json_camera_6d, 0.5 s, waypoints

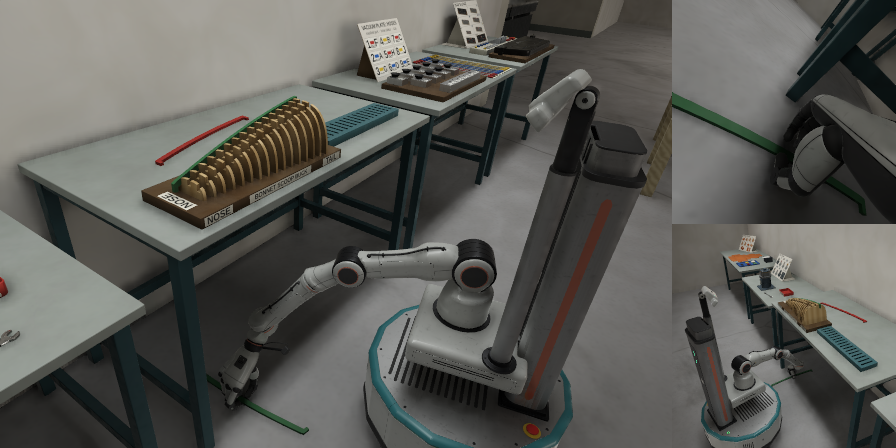R -326 618 1606, -7 87 49, -55 37 -75, 13, tips 24 42 155, 25 92 156, 9 62 106, -14 58 94, -31 55 85. Base. Camera 1381, 6 -86 -51
{"arm": {"position": [-0.326, 0.618, 1.606], "rotation": [0.831, 0.324, -0.453, -0.552, 0.370, -0.747], "gripper": 0.013, "thumb": [0.024, 0.042, 0.155], "index": [0.025, 0.092, 0.156], "middle": [0.009, 0.062, 0.106], "ring": [-0.014, 0.058, 0.094], "little": [-0.031, 0.055, 0.085]}, "base": [0.000, 0.000, 0.000]}

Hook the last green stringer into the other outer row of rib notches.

{"arm": {"position": [-0.326, 0.630, 1.612], "rotation": [0.831, 0.323, -0.453, -0.552, 0.372, -0.746], "gripper": 0.014, "thumb": [0.024, 0.042, 0.155], "index": [0.024, 0.092, 0.156], "middle": [0.009, 0.062, 0.106], "ring": [-0.014, 0.058, 0.094], "little": [-0.030, 0.055, 0.085]}, "base": [0.000, 0.000, 0.000]}
